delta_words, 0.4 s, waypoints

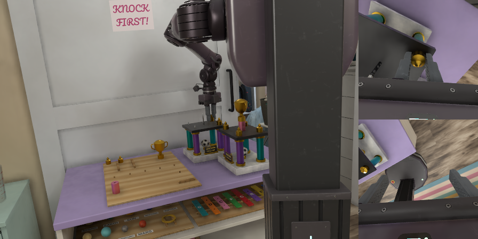R 495 124 1095, 0 100 0, 99 0 -12, 110. L 131 290 1353, 0 100 0, 79 0 61, 24. Base. Camera 459, -2 21 98, 100 9 0

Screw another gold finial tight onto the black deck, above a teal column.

R right 0 L right 0 cw 51 close 11 B500500500
